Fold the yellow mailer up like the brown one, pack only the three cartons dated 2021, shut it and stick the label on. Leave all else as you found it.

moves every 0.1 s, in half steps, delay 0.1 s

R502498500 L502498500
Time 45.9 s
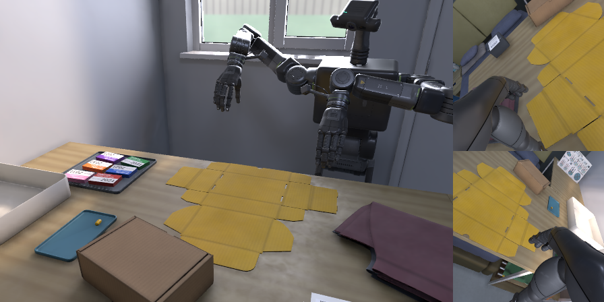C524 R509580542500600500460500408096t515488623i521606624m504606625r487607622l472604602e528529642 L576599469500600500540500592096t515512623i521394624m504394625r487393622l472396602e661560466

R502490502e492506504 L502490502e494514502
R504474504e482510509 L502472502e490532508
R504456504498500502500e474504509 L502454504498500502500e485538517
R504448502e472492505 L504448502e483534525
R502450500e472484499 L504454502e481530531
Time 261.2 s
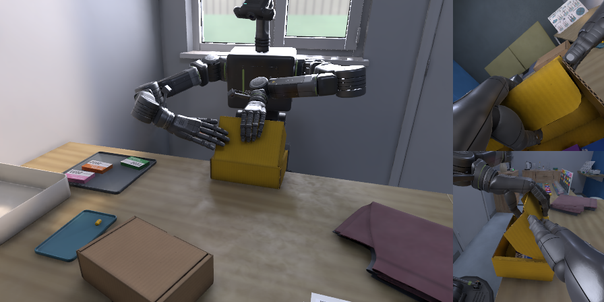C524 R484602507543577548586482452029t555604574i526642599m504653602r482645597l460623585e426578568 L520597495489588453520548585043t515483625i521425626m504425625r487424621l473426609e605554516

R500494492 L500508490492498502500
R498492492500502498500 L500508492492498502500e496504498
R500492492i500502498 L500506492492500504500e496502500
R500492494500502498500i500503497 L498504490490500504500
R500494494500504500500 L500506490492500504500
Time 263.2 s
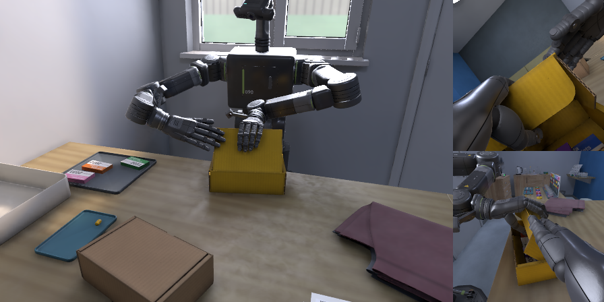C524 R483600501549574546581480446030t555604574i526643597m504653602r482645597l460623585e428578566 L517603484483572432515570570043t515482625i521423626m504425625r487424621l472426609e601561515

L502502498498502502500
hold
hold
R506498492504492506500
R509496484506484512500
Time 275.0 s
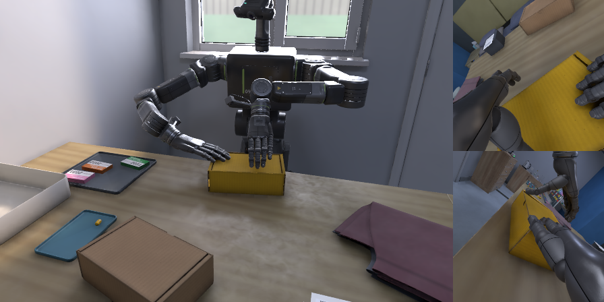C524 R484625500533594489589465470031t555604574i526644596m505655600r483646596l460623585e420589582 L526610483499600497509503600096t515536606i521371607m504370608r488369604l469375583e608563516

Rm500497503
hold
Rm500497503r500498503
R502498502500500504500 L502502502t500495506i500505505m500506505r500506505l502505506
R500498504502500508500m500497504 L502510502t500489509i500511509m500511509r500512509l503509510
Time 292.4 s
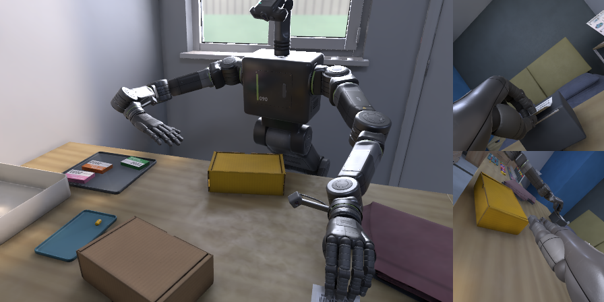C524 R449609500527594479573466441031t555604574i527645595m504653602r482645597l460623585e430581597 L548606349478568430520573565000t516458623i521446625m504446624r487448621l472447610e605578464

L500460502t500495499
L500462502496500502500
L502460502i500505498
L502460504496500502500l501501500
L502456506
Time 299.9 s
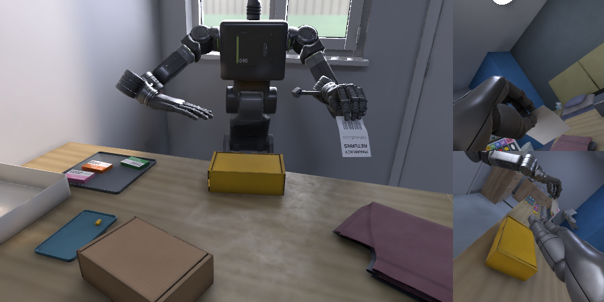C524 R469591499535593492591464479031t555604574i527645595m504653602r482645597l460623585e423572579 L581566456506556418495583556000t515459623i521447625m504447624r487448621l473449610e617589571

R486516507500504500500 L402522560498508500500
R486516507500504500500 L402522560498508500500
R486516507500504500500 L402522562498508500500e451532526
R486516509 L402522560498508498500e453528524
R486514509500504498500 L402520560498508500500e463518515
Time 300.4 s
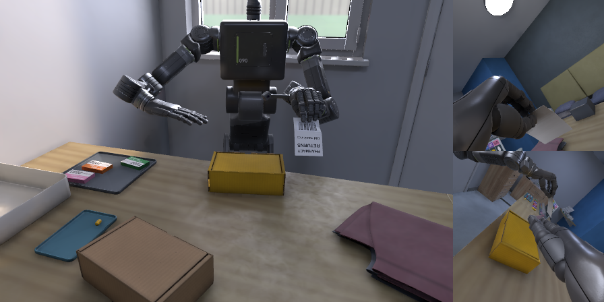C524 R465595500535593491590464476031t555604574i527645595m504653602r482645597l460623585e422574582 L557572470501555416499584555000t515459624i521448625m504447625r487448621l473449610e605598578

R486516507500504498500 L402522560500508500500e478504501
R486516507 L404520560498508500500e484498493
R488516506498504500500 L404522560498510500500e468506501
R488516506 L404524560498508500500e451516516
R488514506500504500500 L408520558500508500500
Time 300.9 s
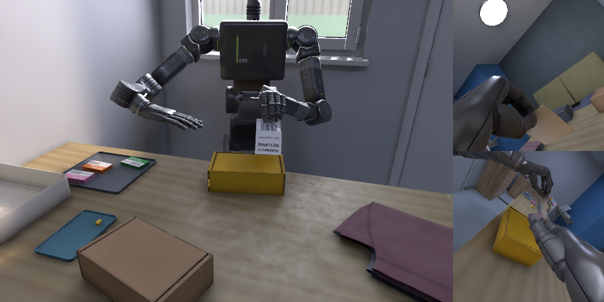C524 R461600502536593490589463474031t555604574i527645595m504653602r482645597l460623585e421575585 L532578485495553416503585553000t515459624i521448625m504447625r487448621l473449610e598600579

R492508504500502500500 L440512540
hold
hold
hold
hold
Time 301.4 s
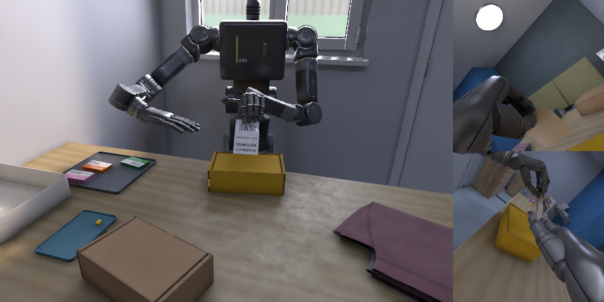C524 R459602502536593489589462473031t555604574i527645595m504653602r482645597l460623585e420576587 L519581493493553416505585553000t515459624i521448625m504447625r487448621l473449610e590602582

hold
R514506491 L498526488498496500500
R527514483 L495552476498490500500
R537518475 L497560476
R537518475 L502548488
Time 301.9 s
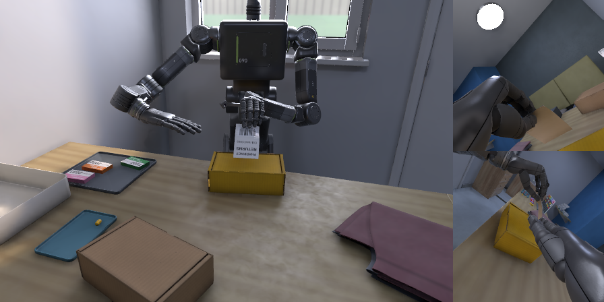C524 R461603501536593489589462473031t555604574i527645595m504653602r482645597l460623585e422577585 L519586490495553415503585553000t515459624i521448625m504447625r487448621l473449610e588603583

R537518475 L504538506
R537518477 L505534520m500503498l500501500e509506514
R535518477 L505530526e511508516
R535518477 L505532526500498500500e509508518
R537518477 L507534524
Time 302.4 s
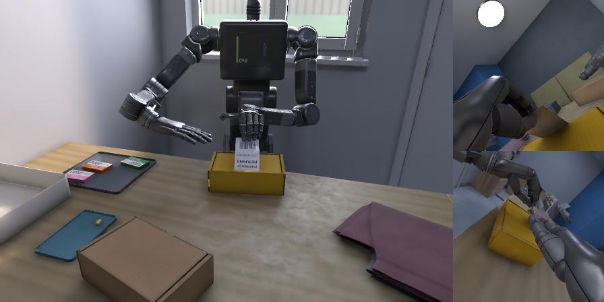C524 R470608494536593489589463473031t555604574i527645595m504653602r482645597l460623585e429578579 L519596491496553415503585553000t515459624i521448625m503447625r487448621l473450610e589604586

R535518475 L505530520
R535518475 L505528518
R533516477 L505524516
R524508487 L504512510
hold
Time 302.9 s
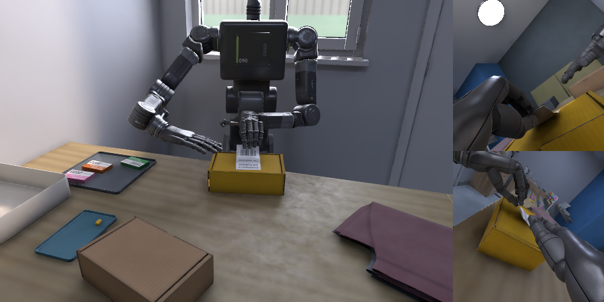C524 R478613487536593489589462473031t555604574i527645595m504653602r482645597l460623585e436579572 L520604496497553415502585553000t515459624i521448625m503447625r487448621l473450610e590606590

R502498502 L500498502
hold
hold
hold
R532504501 Lt500496499i500503499m500501500
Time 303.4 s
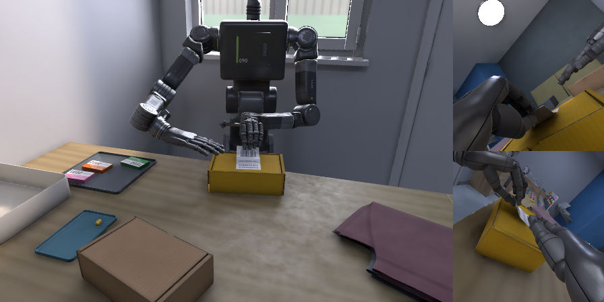C524 R479614487536593489589463473031t555604574i527645595m504653602r482645597l460623585e437579572 L520604496497553415502585553000t515459624i521448625m503447625r487448621l473450610e590606591

R562512500 Lt499500500i500501500m500501500
R582518499 Lt500501500i500499500m500499500r500499500l500499500
R580516497 Lt500502500i500498500m500498500r500498500l500498500
R578516499 Lt500502500i500497500m500497500r500497500l500497500
R574516499 Lt500503500i500497500m500496500r500496500l500496500
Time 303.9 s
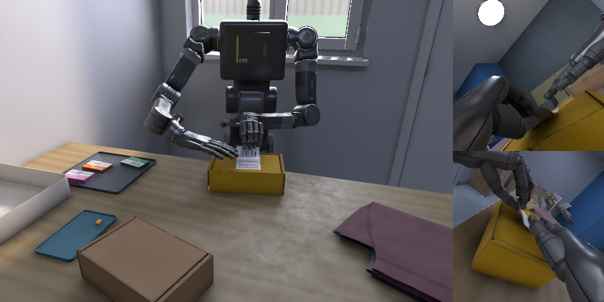C524 R492617486536593489589463473031t555604574i527645595m504653602r482645597l460623585e443582571 L520604496497553415502585553000t515460624i521447625m503446625r487447621l473449610e590606591

R554522500 Lt500506500i500494500m500495500r500493501l500493500
R532526501 Lt500507500l500489500
R510526502 Lt500507500l499492500
R504524502 Lt500506500m501498500r500498500l500495500
R502526502t499500501 Lt500503500
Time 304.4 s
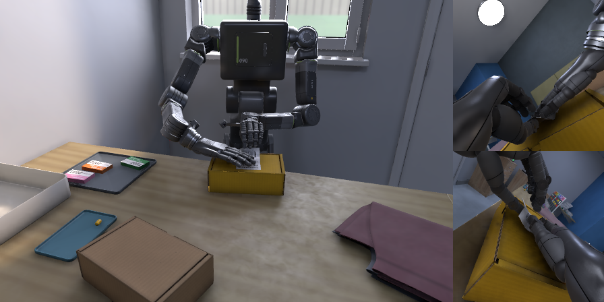C524 R504624485536593489589462473030t555604573i527645595m504653602r482645597l460623585e450585569 L520605496497553415502585553015t515470624i521440625m503440625r487440622l472438609e590606591

R502526502 Lt501500500
R500522504 Lt501497500
R500516504t501498503r500500501 Lt501494500
Ri500499501r500500501l500499501 Lt501492499
Rt503497504m499497504r500499502 Lt501491499
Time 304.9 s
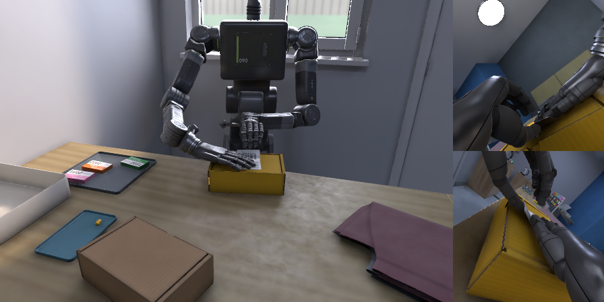C524 R504626485538592488588460473030t552606572i527646595m505655600r483647595l460623585e451585569 L520605496497553415502585553021t514475625i521440625m504439625r487439621l473437609e590606591

Rr500498503 Lt502490498
Rt505496504m499496504 L502496506t502490498
Rt504496504i500498501m499497503r499499501l500499501 L503494514t502490498
Rm499497503r499498503 L509492528502502500500t501490498
Rt506495505i499497502m498496505 L520488539502504500500t501490498
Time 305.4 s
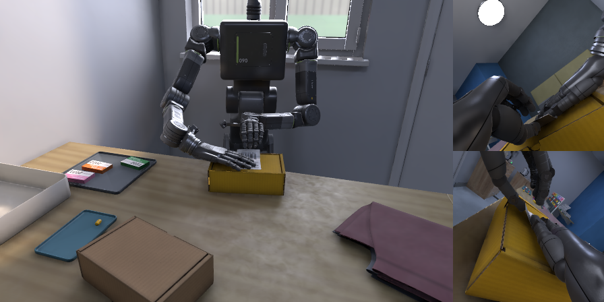C524 R504626485538592488587460473029t553606573i527645596m505655600r483647596l461622585e451585569 L520605497497553415502585553016t515470625i521440625m504439625r487439621l473437609e591606591

Ri499499501r499497503l499501500 L540482544504508500500
Ri499497504r498497503l500501500 L564474548508512500500e585498529
Rm497494506r498498502e494494498 L582468549512516500500e607488528
Rt500498504i498497505r500500499 L592468548512516500500t497493497e617478527
Rt500499502i498495506m497493507 L588472547512516498500e619466525
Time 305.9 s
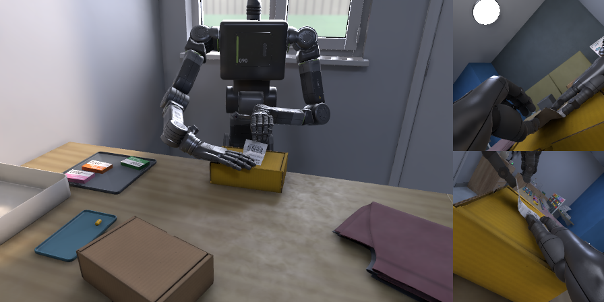C524 R504626486538592488588460474034t559602576i527645594m505655599r482644598l460623586e451585569 L531601507491557418507582557009t517464624i521440625m504439625r487439621l473437609e606606597

Rm497494507r501501499 L588474545512516498500t498500499
Rt499499502 L569478533510514498500t499503501
Rt498500501m498494507 L537488519t499504501
Rm498493508 Lt500505501
Rt497501500i500496505 Lt500505501
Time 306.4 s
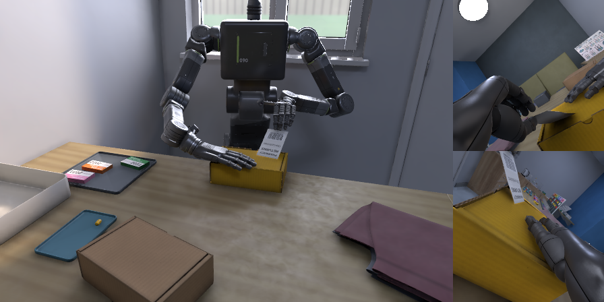C524 R504626486538592488588460474033t558601577i526644596m504655600r482645597l460623586e451585569 L548595517482564425515577562008t514463623i521440625m504439625r487439621l473437609e630598603

Rt497502500m498492508
Rm498492509 Lt500503501
Rt497502499 Lt501502501
Rt499501499m498492509 L500502496502500500500
Rt498502499i500495505 L502504494t501501501
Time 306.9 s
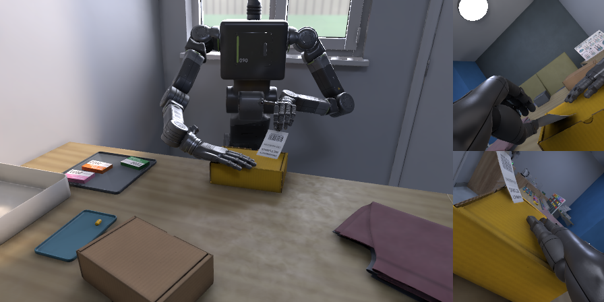C524 R504626486538591488588460474032t556603576i526644596m504655600r482645597l460623586e451585569 L548595517482564425515577562014t514468624i521440625m504439625r487439621l473437609e630598603

Rt500500499
Rt501500499
Ri500495505 Lt500499500
Ri500495506
Rt501500500 Lt500497499i500501500m500501500r500501500l500502500
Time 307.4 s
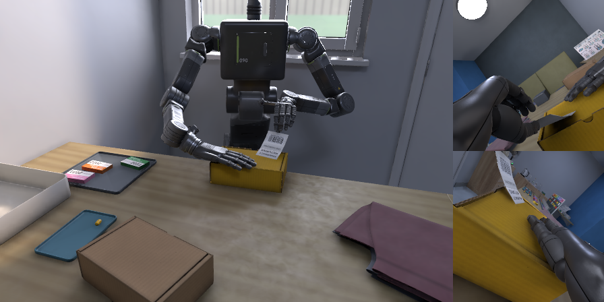C524 R504626486539591487588459474031t556604575i527644596m504655601r482645597l460623586e451585569 L548596516482564426515576563015t515469625i521440625m504439625r487439621l473437609e630598603

Rt499500500 Li500504500m500504500r500504500l500506500
Rt499500500m498491509
Rt501500500 Li500505500m500505500r500505500l500506500
Rt499501500m498491509 Lt500501500i500505500m500505500r500505500l500505500
Rm498490509 Li500505500m500505500r500505500
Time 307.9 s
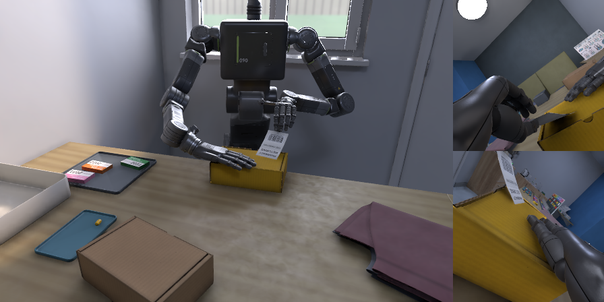C524 R504626486539591487588459474031t556603574i527644597m504654601r482645597l460623586e451585569 L548596516482564426515576563008t515466624i521444625m504443625r487443621l473443610e630598603

Rt501500500m498490510 Li500505500m500505500r500505500
Rt498501500i501495505 Lt500497499i500501499m500499499r500505500l500503500
Rt499500500m498490510 Lt500492498i500502498m500499499r500503500
Rt498501500 Lt501488497i500503498m500500499
Ri500495505
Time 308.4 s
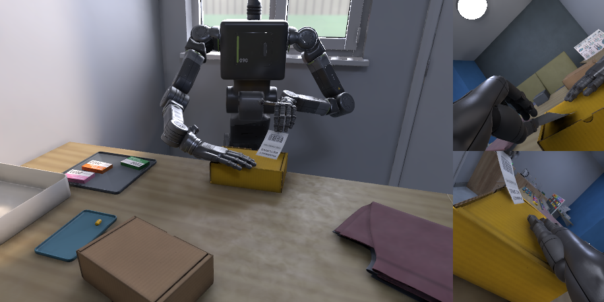C524 R504626486539591487588459474030t555604574i527643597m505654601r482645597l460623586e451585569 L548596516482564426515576563001t515464623i521449624m504447624r487450622l472448610e630598603

Rt501500500m498490510 Lt500495499r500501500
Li499505498m500502499r500502500l500501500
Rt499500500m497490511 Lt500495498
Li499505498
Rt501500500 Lt501494498
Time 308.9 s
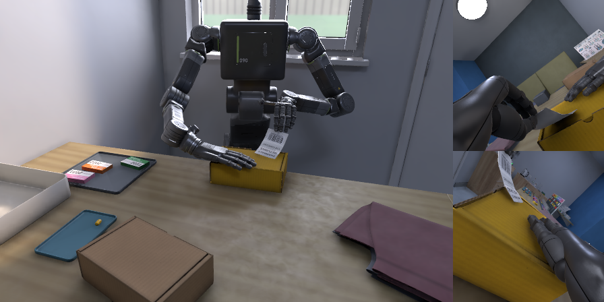C524 R505626486539591487588459474030t556604574i527643597m505654601r482645597l460623586e451585569 L548596516482564426515576563000t515461623i521449624m504448624r487452622l472450610e630598603

Rt501500500m497490510 Lm500501500
Rm497491509
Lt501493498i500505498
Rt501500500i500496505
Rm497490510
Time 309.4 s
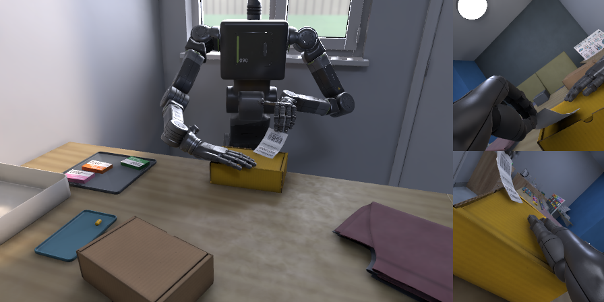C524 R504626486539591487587459474030t556604574i527643597m504654602r482645597l460623586e451585569 L548596516482564426515576563000t515461623i520449624m504448624r487452622l472450610e630598603

Rt499500500 Lm500502500l500501500
hold
Rt499500500i500496504 Li500506498
R496514498 L500496496r500501500
R491514486m497490509 L498486494t501493498
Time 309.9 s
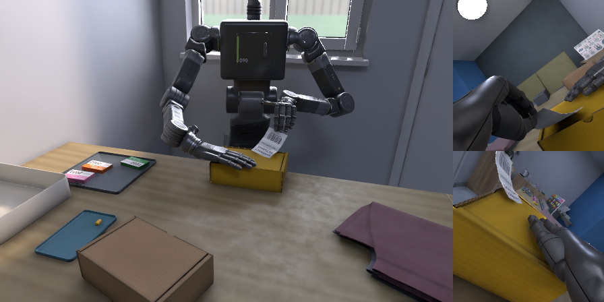C524 R504626486539591487587459474030t555604574i527643597m504654602r482645597l460623586e451585569 L548596516482564426515576563000t515460623i521450624m504449625r487452622l472451610e630598602

R489514474 L498476492i499506498
R487514464m496489510 L498470490
R487514464t499500500 L496470488t501492497m500502499
R485516463t499500501i497495505m496489510 L493470486498496500500
R487508466 L491470484498494500500
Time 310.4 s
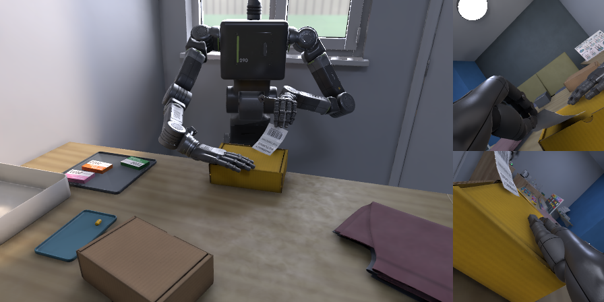C524 R503626480539591487588459475029t556604573i529644596m505652603r482645597l461623586e454580564 L548590515482564426515577563000t515460623i521450625m504449625r487453622l472451610e629597599

R489480480i496495506m499495505 L485472483496490500500
R486448499502504506500t499500501i495495507m502506495l500500499 L481472483494486500500e453516474
R463438529502508504500t500500501i496495505m503508493 L475478485492482500500
R442444558500510502500t501500500i501502498m502508493 L475480485492480500500
R425454577500512500500i502503496m501505495 L473484487492480500500
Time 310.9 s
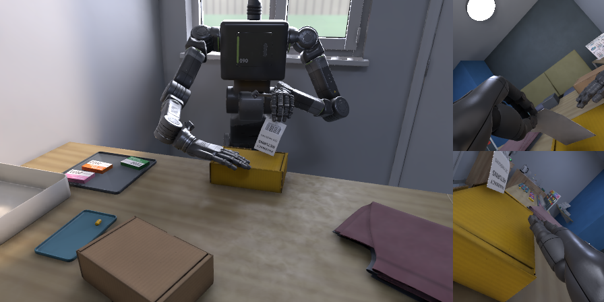C524 R499619478536593488588462472025t555604575i525640601m503648607r482645597l461622585e451578563 L545584510490561422509579561000t515460623i521450625m504449625r487453622l472451610e620600594

R421462583500512500500t499500499i502504495 L473484487492480500500
R419466583500512500500e406508592 L475484485492480500500
R421468583500512500500t500500499 L477484483492480500500
R423468583502512500500t501500500 L477484483490480500500
R433472573502510500500 L481486485492482500500
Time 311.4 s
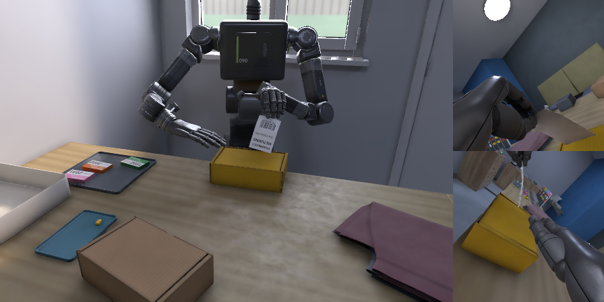C524 R480610497534593484585462462029t555604574i526643597m504653602r482645597l460623585e427583586 L539580506503556417498583556000t515460623i521450625m504449625r487453622l472451610e603605591

R460482544500506500500 L490492492496488500500
R487492517 L498496498
hold
hold
Lt501492498i499507498
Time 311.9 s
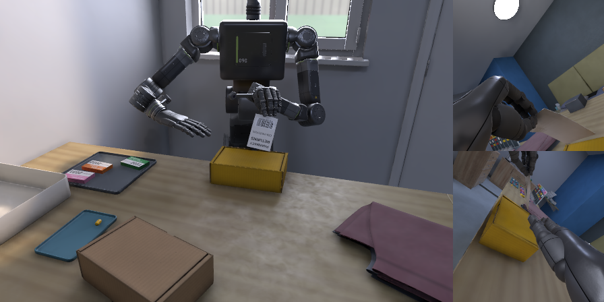C524 R470606507533593482583462458029t556604574i526643597m504653602r482645597l460623585e419581597 L536578504511553416494585553000t515460623i521450625m504449625r487453622l472451610e596605589

hold
hold
L502498502t501491497i499508497
hold
hold
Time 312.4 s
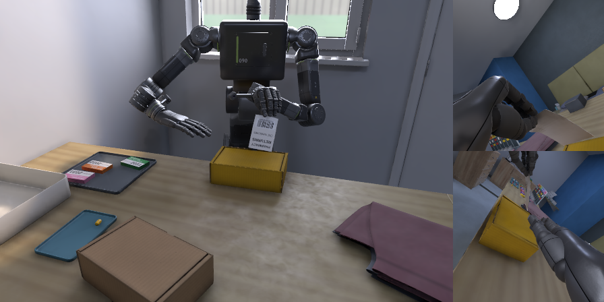C524 R470607507533593482583462458029t556604574i526643597m504653602r482645597l460623585e419581597 L536578504511553416494585553000t515461624i521450625m504449625r487453622l472451610e596605589

R508502498500498500500 L477512481
R512506494500496500500 L455528464500496500500
R516510489500494500500 L444538456e447490474
R514512489500494500500 L457538466
R518510491500494500500 L477536483500498500500
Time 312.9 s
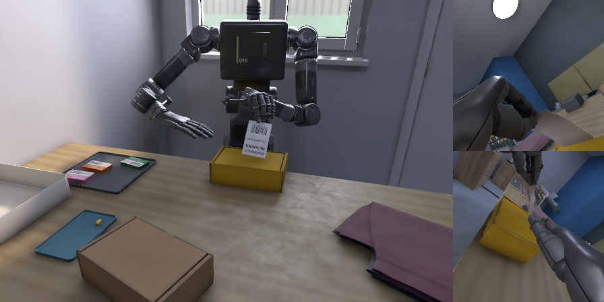C524 R472608506534593483584462460029t556604574i526643597m504653602r482645597l460623585e420582595 L529583499512553416493585553000t515461624i520451625m504449624r487453622l472451610e589604586

R520508491500494500500 L494534502504500500500
R518506491500494500500 L505532520510500498500
R516508491500494500500 L507530528514500497500
R516508491500494500500 L505530530516500495500
R516510491500494500500 L503532526518500495500
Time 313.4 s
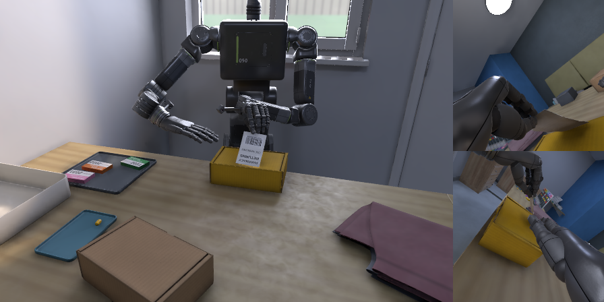C524 R476610503535593485585462464029t556604574i526643597m504653602r482645597l460623585e424583591 L526592499513557419493582557000t515461624i520451625m504449624r487453622l472451610e587605588

R518510491 L503532520518500495500
R516508491500496502500 L505530516514500497500
R516508489500494502500 L504528512512500498500
R516508491500494500500 L502526510512500498500e502502504
R512504496 L502516506
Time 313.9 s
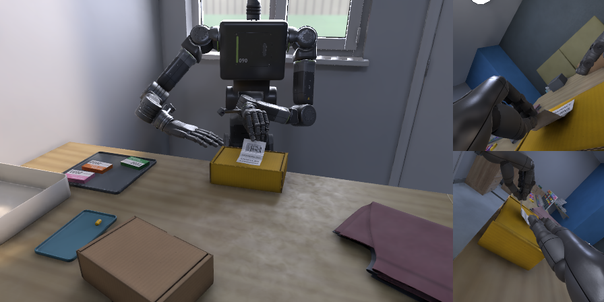C524 R479613501535593487587463468029t556604574i526643597m504653602r482645597l460623585e428584587 L527600504515567427496574567000t515461624i520451625m504449624r487453622l472451610e586607592

R506500498
R502498500
hold
Lt502490497i500508497m500501501
hold
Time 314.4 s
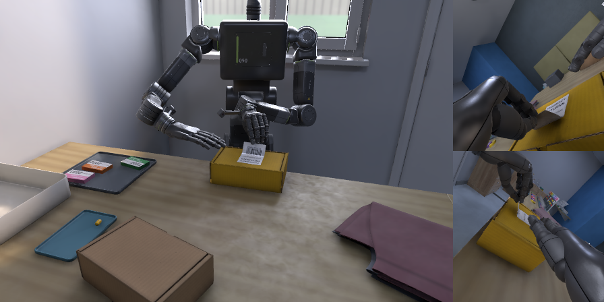C524 R480614500536593488587462469029t556604574i526643597m504653602r482645597l460623585e429584585 L527602505516569430497572570000t515461624i520451625m504449624r487453622l472451610e587607592

hold
hold
hold
R530506499 Lt501495498i499504498
R560514496 Lt499500500i500499500m500500499
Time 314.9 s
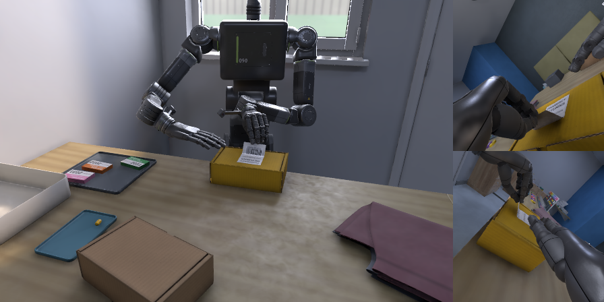C524 R481614500536593487587462469029t556604574i526643597m504653602r482645597l460623585e429584585 L527602505516569430497572570000t515461624i521451625m504449626r487453622l472451610e587607592

R580518495 L504498500t500501500m500499500r500499500l500499500
R578518495 Lt500502500i500498501m500498500r500498500l500498500
R576518495 Lt500502500i500498501m500497501r500497500l500497500
R570520497 Lt500503500i500497500m500496500r500496500l500496500
R548522498 Lt500510500i500489500m500490500r500486501l500490500
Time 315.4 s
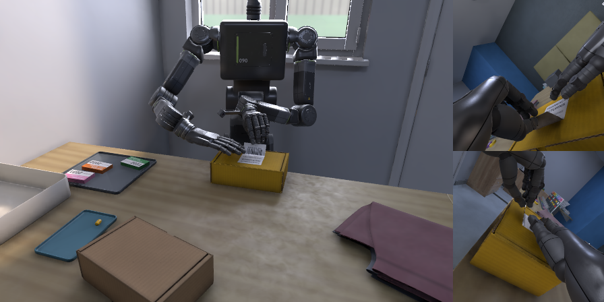C524 R499619498536593488587462469029t555604574i526643597m504653602r482645597l460623585e437588582 L527602505516569430497572570001t515463624i521448626m504447626r487451621l472449610e587607592

R524526501 Lt500511500i500490500r500488501l500487500
R506526500 L500498502t500511500i500489500r500490500l500490500
R502526500 Lt500508500i500496499
R500524500
R500524502 Lt501502500
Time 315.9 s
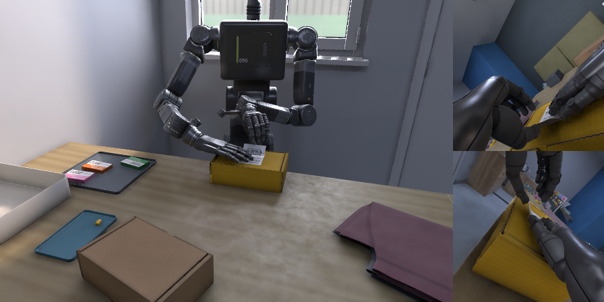C524 R503625498536592487587462470030t555604574i526644596m504654600r483646596l460623585e441590581 L527602505516569430497572570023t514476624i521438626m504438626r487438622l472436610e587607592

Ri500500501r500498502 Lt501500500
R500514502i500499502l499501500 Lt502498500
Rr499496504 Lt502497500
Ri500497503m500496505l500499502 Lt501496500
Ri500497504l500499501 Lt500495500
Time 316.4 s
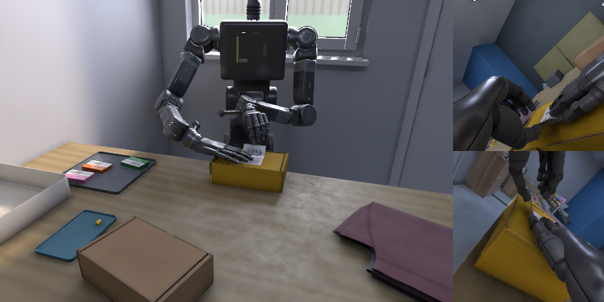C524 R503627498538592486587460470032t555604574i527646594m505656598r482647594l460624584e442591582 L527602505516569429497572570022t516475624i521438625m504438626r487438622l472436610e587607592

Ri500496505m499495506r499497504l500499502 Lt499494500
Rm499494507l500499501
Ri500496505r499496505l500499500 L502500498
Ri500495505m500493508r500495506l500498502
Rr500494507l500499500
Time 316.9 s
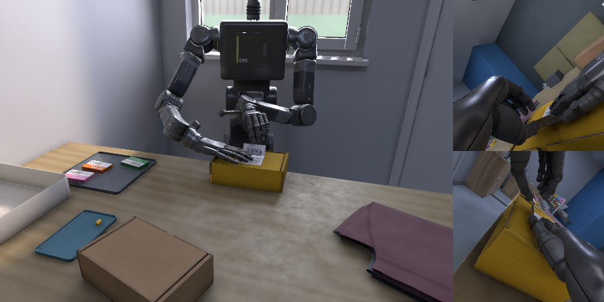C524 R503627498538591486586459470031t555604574i527645596m504655600r482646596l460623586e442591582 L527602505516569429497572570016t515469624i521438625m504438626r487438622l472436610e587607592

Rm500493508 L502500498
Rl500500499
Ri500496504m499494507
Rl500501498 L502498502504500498500
Ri500496505l500501498 L502498506508500498500
Rr499495505l500501497 L502498508512500498500
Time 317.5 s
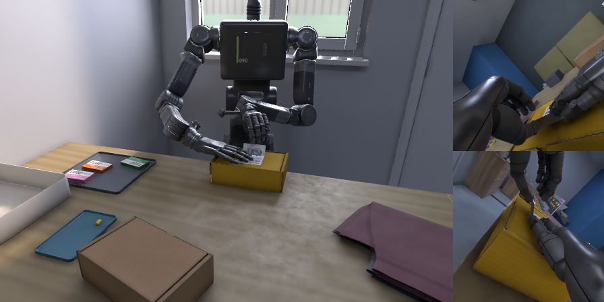C524 R503626497538591485586459470030t555604574i527643597m504654602r482645597l460622587e442591582 L527602505516569430497571570016t515469624i521438625m504438626r487438622l472436610e587607592

Rm499495506l500502496 L504498508516500495500
Ri500497504l500503495 L504498508516500495500
Rm499495505l500503494 L504498510516500497500
Ri500497503m499494506r500495506l500504493 L504498510514500497500
Rl499502496 L504498510514500495500
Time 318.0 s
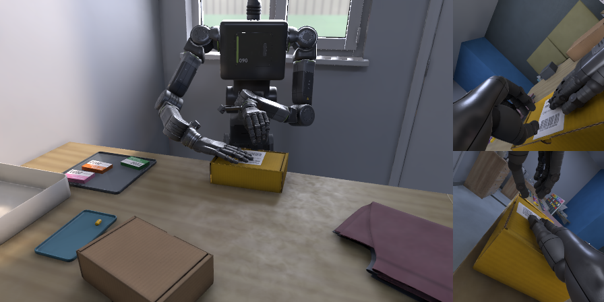C524 R503626498539591485586459470030t555604574i527644597m504654601r482645597l460623585e442591582 L528602507519577439499563578016t515469624i521438625m504438626r487438622l472436610e585607592

Rl499501498 L502498506512500496500
Rm500493507 L502498502
Ri501496504r500495505l500501499
Rl500501499
hold
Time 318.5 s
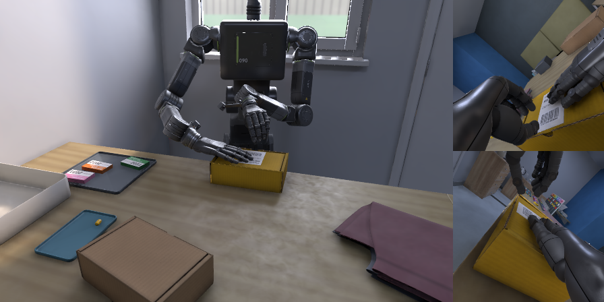C524 R503626498539591485586459470030t555604574i527643597m504654601r482645597l460623585e442591582 L528602509520581445501557582016t515469624i521438625m504438626r487438622l472436610e583607592

R498512504m499493507r500495506l500501498 L506496502t500503500i500496500m500497499r500496500l500496500
R498502504i500497504 L529484519500504502500t500509500i500491500m500491499r500491500l500491500
R498490502 L555470534498510504500t500514500i500486500m500486500r500487500l500488500e563508520
R502478502m500493507r500495505l500501498 L575468533496520506500t500515500i500485500m500485500r500486500l500486500e601504522
R508472500m500493507r500494505l500501499 L577474519494530508500r500489500l500490499e625492521
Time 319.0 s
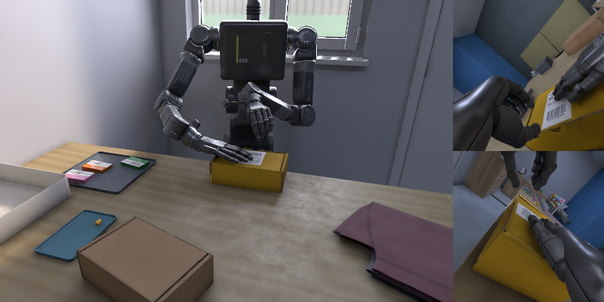C524 R503625498538592486586460470028t555604574i527642599m504652603r482644599l460623586e442591582 L533600512518581444502557582031t515476624i521430625m504430625r487430622l472428610e589608594

R526476495i500502498 L576478511494536510500m500495500r500494500l500494499e641478523
R540486490i500503497m500502499r500504496 L574478507494538512500e649462522
R536504493i500503497m500506494r500506494l499502497 L574480507494536512500e651448524
R522514495i500501498m500507493r500506494 L576480505492536512500
R508522498 L574480507492536512500
